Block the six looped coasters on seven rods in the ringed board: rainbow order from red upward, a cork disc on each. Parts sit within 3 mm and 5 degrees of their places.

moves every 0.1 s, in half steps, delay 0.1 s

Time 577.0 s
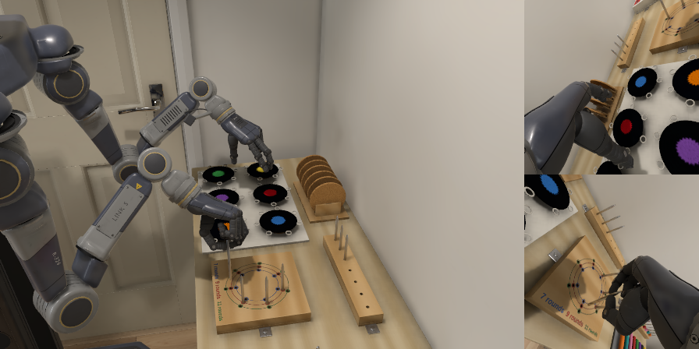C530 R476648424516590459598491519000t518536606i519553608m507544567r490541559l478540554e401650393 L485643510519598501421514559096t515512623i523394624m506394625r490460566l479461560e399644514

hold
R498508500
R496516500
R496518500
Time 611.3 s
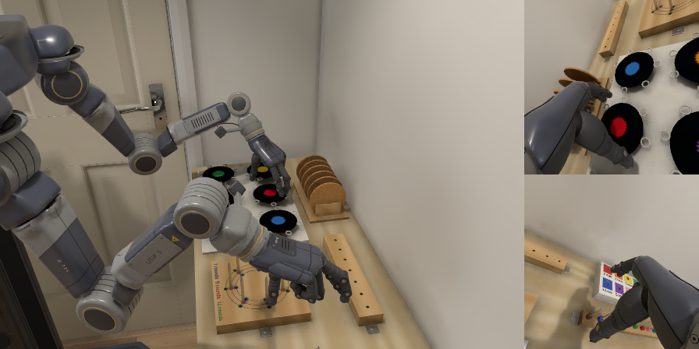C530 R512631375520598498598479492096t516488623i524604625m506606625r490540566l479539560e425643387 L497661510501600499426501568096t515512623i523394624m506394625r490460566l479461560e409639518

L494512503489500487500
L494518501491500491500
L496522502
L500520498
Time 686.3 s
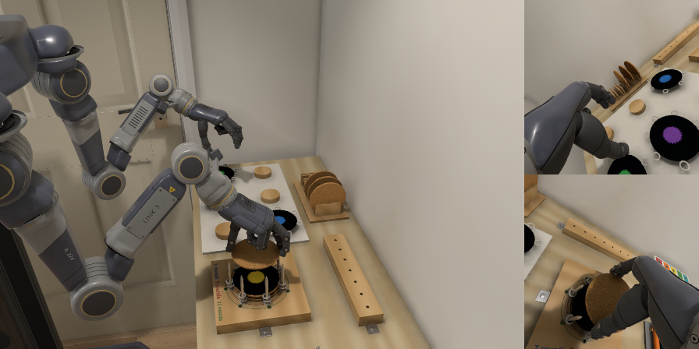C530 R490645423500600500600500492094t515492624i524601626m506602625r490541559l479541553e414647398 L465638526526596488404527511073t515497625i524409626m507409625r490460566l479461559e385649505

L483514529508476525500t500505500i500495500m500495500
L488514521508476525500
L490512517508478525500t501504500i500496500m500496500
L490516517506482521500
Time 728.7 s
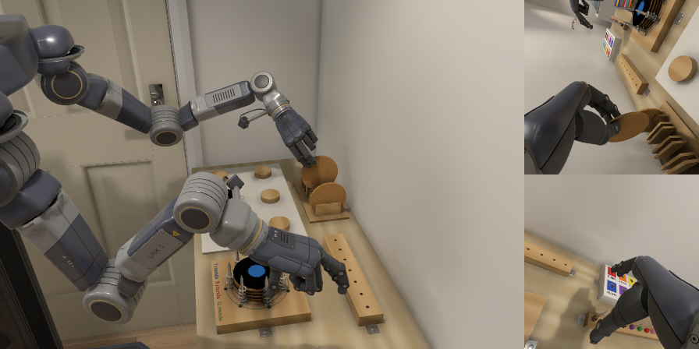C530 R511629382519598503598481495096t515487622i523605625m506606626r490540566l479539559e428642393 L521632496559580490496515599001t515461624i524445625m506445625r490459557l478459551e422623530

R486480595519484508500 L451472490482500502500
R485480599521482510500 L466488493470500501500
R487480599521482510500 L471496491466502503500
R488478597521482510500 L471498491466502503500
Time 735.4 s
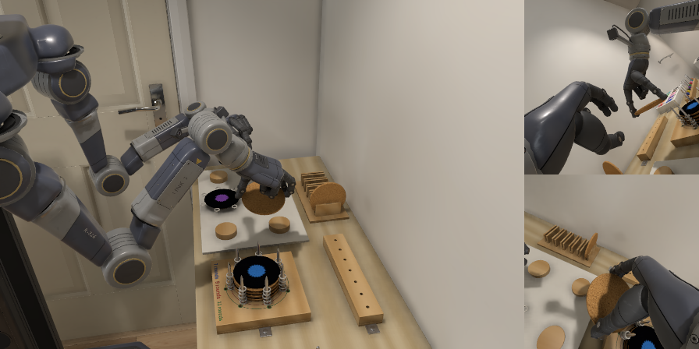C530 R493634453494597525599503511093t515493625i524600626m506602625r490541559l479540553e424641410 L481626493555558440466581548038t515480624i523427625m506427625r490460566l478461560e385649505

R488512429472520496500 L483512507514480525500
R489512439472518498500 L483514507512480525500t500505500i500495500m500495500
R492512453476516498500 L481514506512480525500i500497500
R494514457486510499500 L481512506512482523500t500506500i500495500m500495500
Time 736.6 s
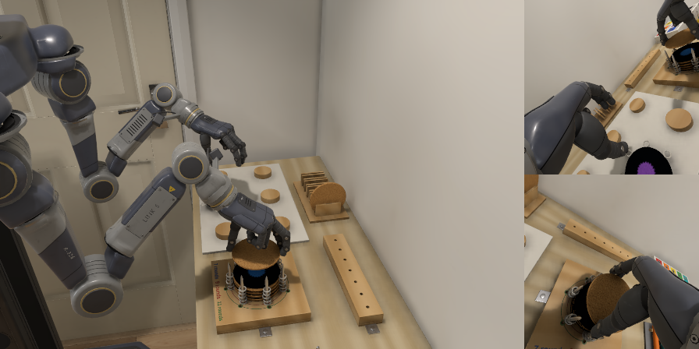C530 R490645423500600500600500493093t515493624i524600626m506602625r490542559l479540553e413647400 L469637500527595483412532536070t515496624i524410626m506410625r490459566l478461560e382650502

R498498500 L490514505512480525500t500504500
L490514503512482525500t500505500i500495500m500495500
L490514503512482523500m500496500
L490518503512484521500t500505500i500495500m500495500
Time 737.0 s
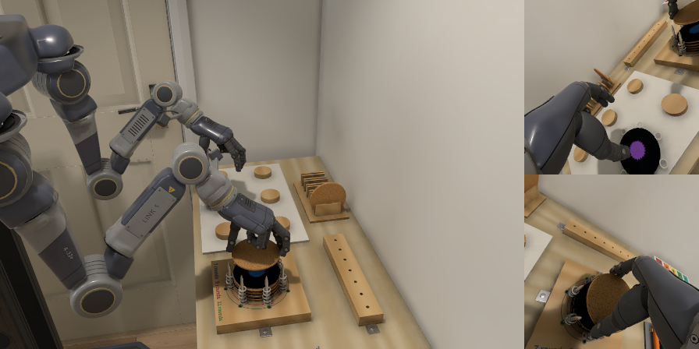C530 R490645423500600500600500493093t515493624i524600626m506602625r490542559l479540553e413647400 L467641501510599494404511524082t515502624i524405626m506405625r490459566l478461560e386649505

L490524505509486517500i500496500m500496500
L487538507505492510500t500505500i500496500m500495500
L487550507t500504500i500496500m500496500
L492552503t500504499i500496499m500495500
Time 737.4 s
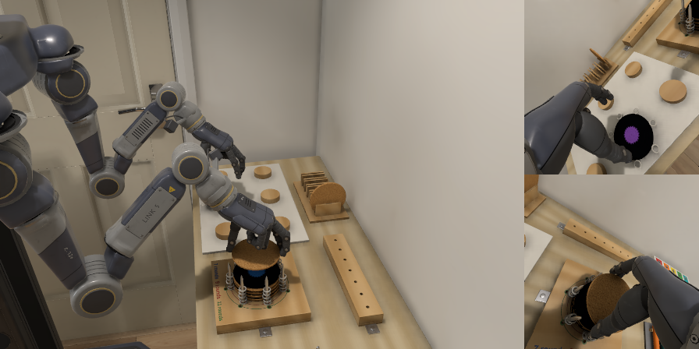C530 R490645423500600500600500493093t515493624i524600626m506602625r490542559l479540553e413647400 L464648503500600500401500516094t515508624i524399626m507399625r490459566l478461560e383649502

L496550500t500503499i500497499m500496500
L498546500t500503499i500497499m500496500
L498538500
L498520500
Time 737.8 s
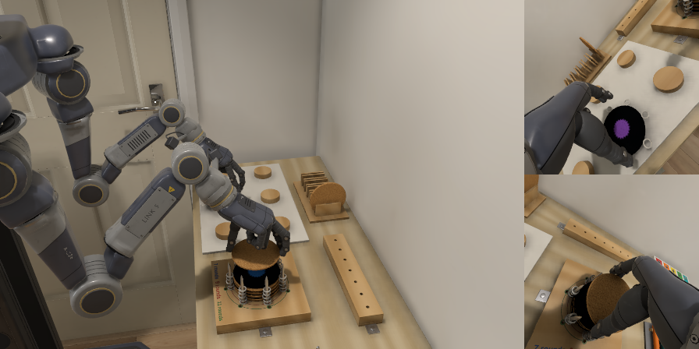C530 R490645423500600500600500493093t515493624i524600626m506602625r490542559l479540553e413647400 L463659503500600500401500516096t515512623i524396625m507394626r490459566l478461560e376650495

hold
hold
hold
hold
R498510500 L496502500499500494500
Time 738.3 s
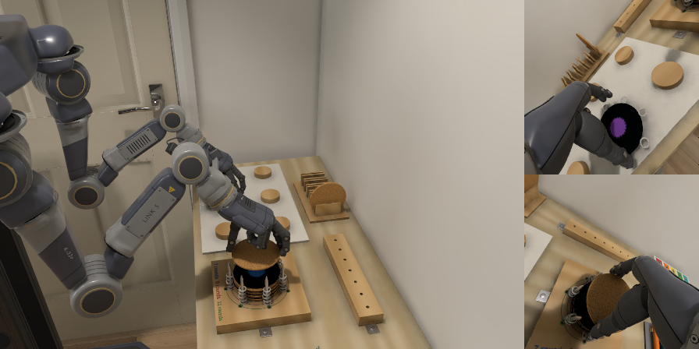C530 R490645423500600500600500493093t515493624i524600626m506602625r490542559l479540553e413647400 L463660503500600500401500516096t515512623i524395624m507394626r490459566l478461560e375650495

R498522500 L494506499497500488500
R498530500 L492508499497500484500
R496532498 L492512501497498484500
R498532498498500498500 L494520501
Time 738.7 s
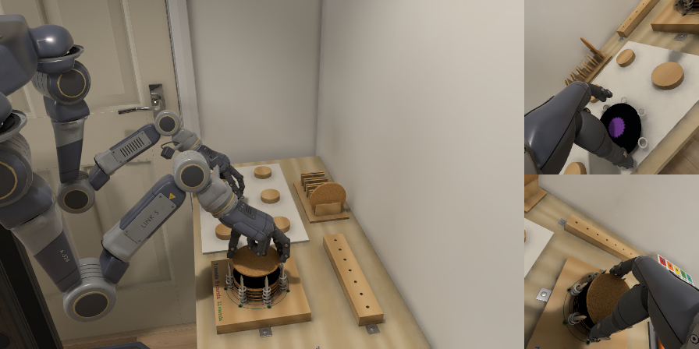C530 R490651423500600500600500493093t515493624i524600626m506602625r490542559l479540553e409648398 L463662504510599498402511515096t515512623i524395624m507393626r490459566l478461560e369649487

R498532500t500504501m500496501 L498524500
R498522502500500500500t500501500m500499500 L504516498
Rt500499500i500501500m500501500 L510506497502500502500
R498500498t500498500i500502500m500502500 L510502497501500506500
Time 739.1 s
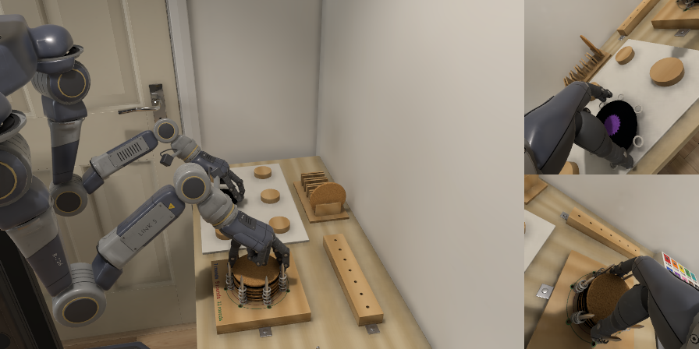C530 R490656423500600500600500493095t515492624i524601626m506603625r490542559l479540553e406649396 L464666504511599498402511515096t515512623i524395624m507393626r490459566l478461560e368649486

R500500498t500497499i500502499m500503500 L506504499501500512500
R502498498m500503500 L502504500503500514500
R504498498t500498499i500503499r500499503l500500502 L500504500503500512500t500491502i500504501m500504500
Rt500499500r500498503l500500503 Li500505501m500505500
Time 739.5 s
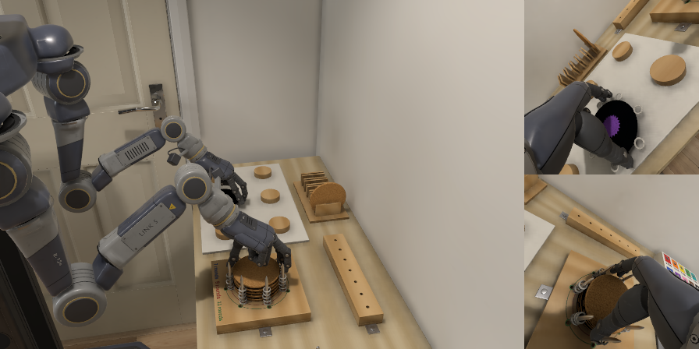C530 R491656423500600500600500493096t515488623i524603625m506606625r490541559l479540554e407649396 L465667504501600500401501515096t515510624i524396625m507394625r490459566l478461560e372650491

R500498500i500502499r500498504l500500503 L494498499t500492501i500504501
Ri500502500r500499503 Lt500498501i500497499m499500500
Rl500500502 L498500500500500500500t501493502i500498500m500502501r500500499l500499499
Rr500500502 L500500500t501491502m500502500r500500497l501500497
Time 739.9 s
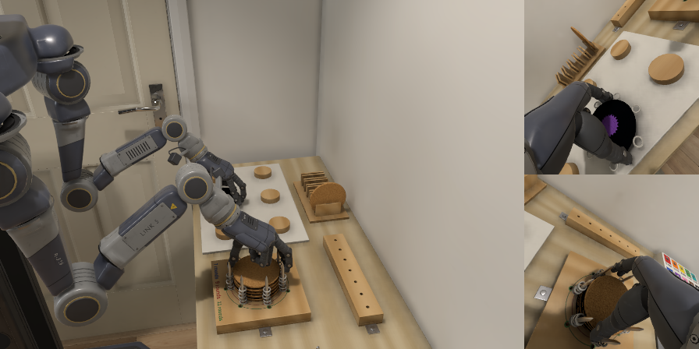C530 R491656423500600500600500493096t515488623i524606624m506606625r490540564l478540557e407649396 L464667504500600500401500515095t515507624i524398626m506396626r490459566l478461559e372650491

Lt500493501i500501500l501500497
Rr500500502l500499501 Li500503501m500504500r500500497l501500497
Rr500501501l501499502 Lr500500497l500500497
Ll500499498
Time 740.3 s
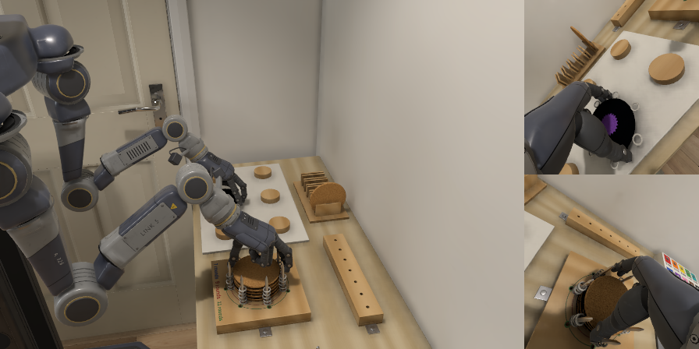C530 R491656423500600500600500493096t515488623i524606624m506606625r490540566l478539559e407649397 L464667504500600500401500515094t515506624i524398626m506396625r490460562l479461555e372650491

Lt499495501r500499498
hold
Li500502500r499499498l500499499
hold
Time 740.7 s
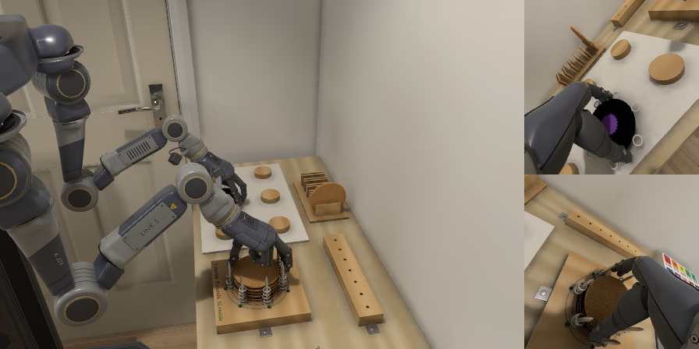C530 R491656423500600500600500493096t515488623i524606624m506606625r490540566l479539560e407649397 L464667504500600500401500515094t515506624i524399626m506396625r490459560l479460554e372650491

hold
R498500500
Li499499500
hold
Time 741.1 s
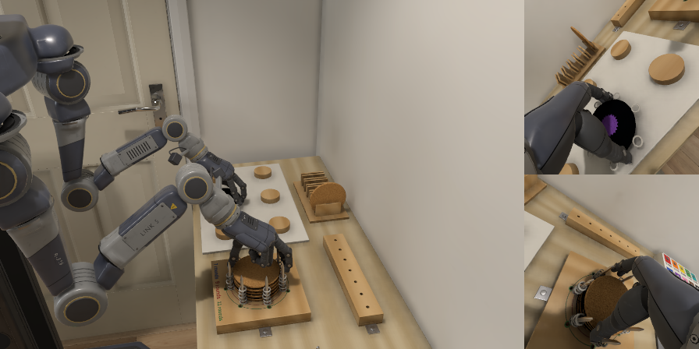C530 R491656423500600500600500493096t515488623i524606624m506606625r490540566l479539560e407649396 L464667504500600500401500515094t514507624i524400626m506397625r490459559l478459553e372650491

hold
R498480500 L498478500
R498460500 L498454500
R498442500 L498436498
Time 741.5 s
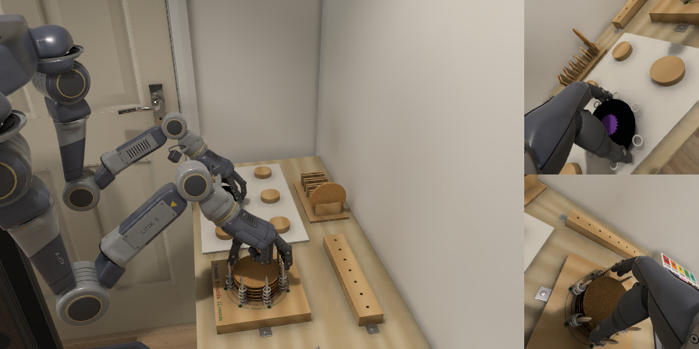C530 R491652423500600500600500493096t515488623i524606624m506607625r490540566l479539560e409648398 L464662504501600500401501515094t515506624i523398626m506396625r490459559l478459553e374650494

R500432498 L498424498
R506430482500500498500 L499420490e553494559
R513436463500500496500 L504424478
R523456438499500494500 L510438459500504500500
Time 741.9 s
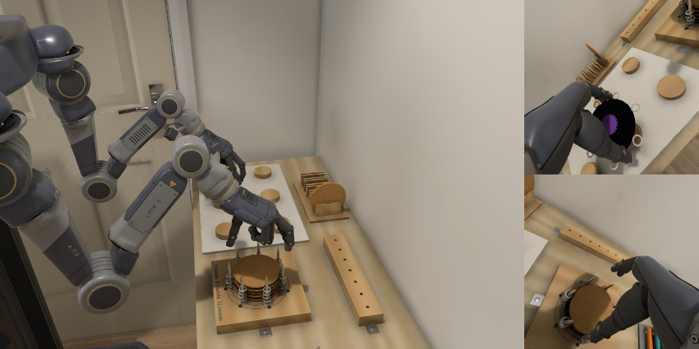C530 R493637419502600500600498493096t515488623i524606624m506607625r490540566l479539560e419645401 L465646502501600500401501515094t515506624i523398626m506396625r490459559l478459553e385649505

R533476417499500490500 L516454435500510500500
R536488407499500488500 L522474414500512500500
R536490405499500488500 L527488400500512500500
R536490407499500488500 L527496396500514500500
